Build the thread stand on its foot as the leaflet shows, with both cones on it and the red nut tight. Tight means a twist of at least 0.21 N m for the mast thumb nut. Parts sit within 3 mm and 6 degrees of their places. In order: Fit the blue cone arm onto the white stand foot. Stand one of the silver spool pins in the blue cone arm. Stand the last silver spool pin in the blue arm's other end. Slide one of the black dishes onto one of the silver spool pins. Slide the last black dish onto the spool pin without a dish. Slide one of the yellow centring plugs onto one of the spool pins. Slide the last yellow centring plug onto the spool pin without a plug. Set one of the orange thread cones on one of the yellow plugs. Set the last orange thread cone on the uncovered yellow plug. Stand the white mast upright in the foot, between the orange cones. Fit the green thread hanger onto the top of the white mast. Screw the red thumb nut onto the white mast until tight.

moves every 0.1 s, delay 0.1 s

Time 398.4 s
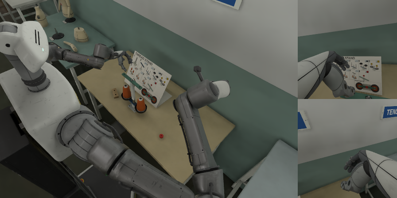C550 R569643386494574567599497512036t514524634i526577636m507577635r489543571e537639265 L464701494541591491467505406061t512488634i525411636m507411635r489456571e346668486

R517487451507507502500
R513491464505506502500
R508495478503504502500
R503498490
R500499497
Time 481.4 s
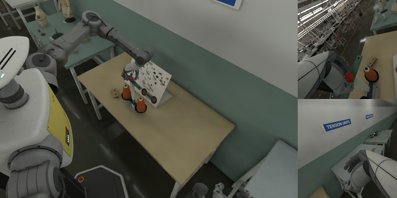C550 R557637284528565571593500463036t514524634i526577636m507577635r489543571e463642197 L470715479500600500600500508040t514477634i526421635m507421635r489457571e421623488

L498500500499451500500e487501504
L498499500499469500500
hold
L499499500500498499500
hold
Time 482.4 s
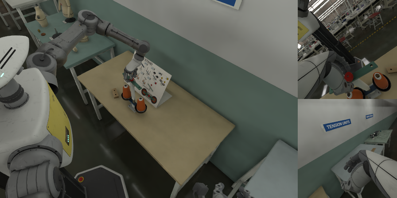C550 R557637284528565571593500463036t514524634i526577636m507577635r489543571e463642197 L470715479501600500573499568040t514477634i526422635m507422635r489457571e416623489

Lt501496500i500505500m500505500
L499500499t500497500i500505500m500505500
Lt500497500i500505500m500505500
Lt500497500i500505500m500505500
Lt500501500i500505500m500502500
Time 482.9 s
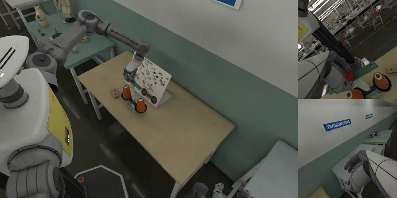C550 R557637284528565571593500463036t514524634i526577636m507577635r489543571e463642197 L470715478501600500573499568027t515472634i526430636m506429635r489457571e416623489

Lt500501500i500501500
L498499500500502500500t502483496i499507498m500507497r500500499
L499499500500510500500t504465488i497515494m499515493r500500497
L499499500500518500500t506455479i496521491m499521489
L499499500500522500500t505458480r500500497
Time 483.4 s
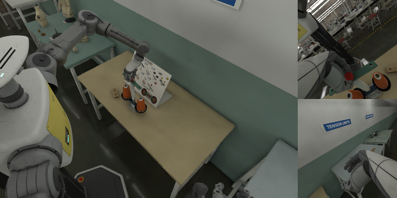C550 R557637284528565571593500463036t514524634i526577636m507577635r489543571e463642197 L470715478501600500578500563022t515470634i526433635m506432635r489457570e416623489

L499499499500523500500t505458480i497523490m500522489r500500497e511501497
L499499499501524500500t505459480i497524490r500500497
L499499499501523500500t505459480r500500497
L498499500500517500500t505458480r500499497
L499499500500512500500t505458480r500499497
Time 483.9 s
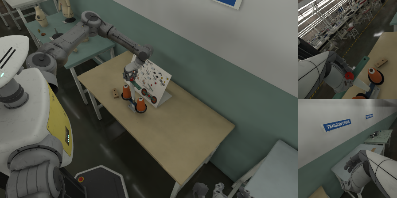C550 R557637284528565571593500463036t514524634i526577636m507577635r489543571e463642197 L470715478500600500596500527021t515469634i524432635m508432635r489457565e420624488

L499499500501509500500t505458480r500499497
L499499500501509500500t505458480i498524490
L499499500501509499500t505458480r500499498
L499499500500508499500t505458480
L499499500500506500500t505458480r500498499
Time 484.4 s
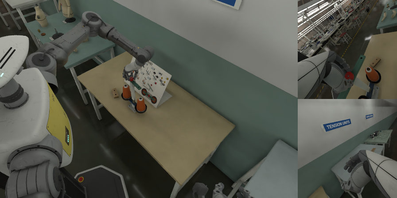C550 R557637284528565571593500463036t514524634i526577636m507577635r489543571e463642197 L470715478500600500600500510021t515469634i525432635m508432635r489455561e421624488

Lt505458480
Lt505458480
Lt505458480
Lt505458480
Lt505458480
Lt505458480
Lt505458480
Lt504458480
Lt504458480
Lt503467487i498518494m498517493
Lt501488497i499506498m499506498
Lt500501500i499500500m500499500
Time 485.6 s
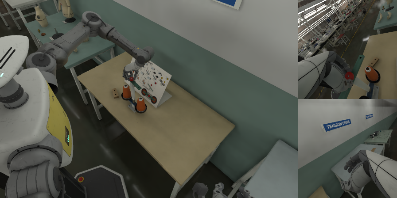C550 R557637284528565571593500463036t514524634i526577636m507577635r489543571e463642197 L470715478500600500600500506021t515469634i525432635m508432635r489453560e421624488

Li499499500
Lt500501500m501499500
Li500500499m501499500
Lt500502499i500498499m501497499
Lt499505499i500494499m500493499r500501503
Lt499507500i500491500m499490500r500503506
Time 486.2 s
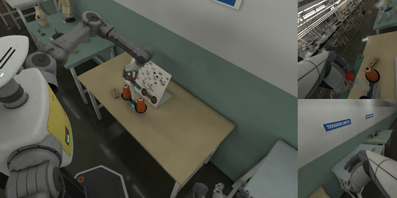C550 R557637284528565571593500463036t514524634i526577636m507577635r489543571e463642197 L470715478500600500600500505027t515472634i525429635m509429635r489453560e421624488

Lt499504501i500494501m498494501r500503507
Lr500502507
Lm499501500
Lt500499500m500501500r500500503
Lr500500502
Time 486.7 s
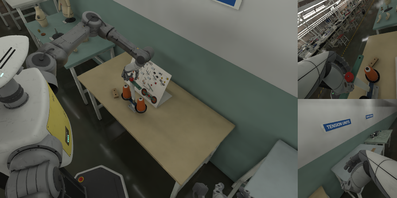C550 R557637284528565571593500463036t514524634i526577636m507577635r489543571e463642197 L470715478500600500600500505040t514478634i525422636m507421635r489457569e421624488

hold
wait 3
L498494500t500503500i500497500m500497500e503495499
L498488500t499506500i500494500m500493500
L496478497t499509500i500491500m500490500
L491471493t499508500i500493500
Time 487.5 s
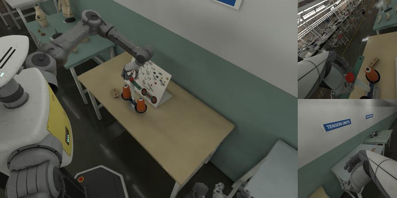C550 R557637284528565571593500463036t514524634i526577636m507577635r489543571e463642197 L470714478500600500600500505042t514478634i525420636m507420635r489457571e421622488

L482468485
L473468476
L467469471
L467472470
L474479476e487484500
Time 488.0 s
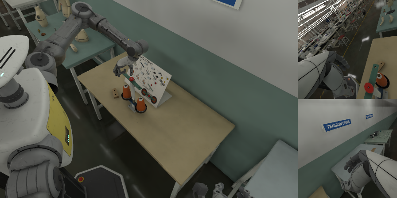C550 R557637284528565571593500463036t514524634i526577636m507577635r489543571e463642197 L460697469501600500600499504060t512487634i525412636m507411635r489457571e410612490

L483487485e494489499
L491494493
L497498498
hold
hold
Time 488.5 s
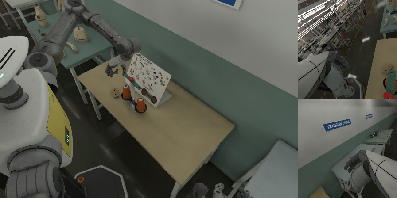C550 R557637284528565571593500463036t514524634i526577636m507577635r489543571e463642197 L452690461501600500600499505060t512487634i525412636m507411635r489457571e405607490

hold
hold
hold
hold
hold
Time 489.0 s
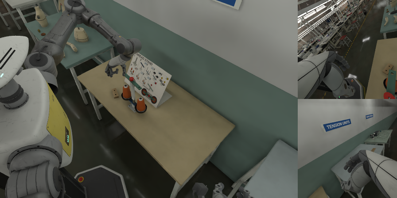C550 R557637284528565571593500463036t514524634i526577636m507577635r489543571e463642197 L452690461500600500600500505060t512487634i525412636m507411635r489457571e405607490

hold
hold
hold
hold
hold
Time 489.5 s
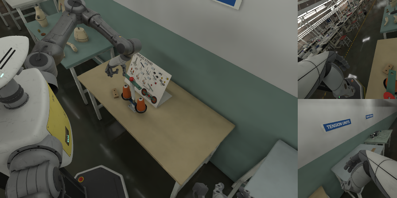C550 R557637284528565571593500463036t514524634i526577636m507577635r489543571e463642197 L452690461500600500600500505060t512487634i525412636m507411635r489457571e405607490

done
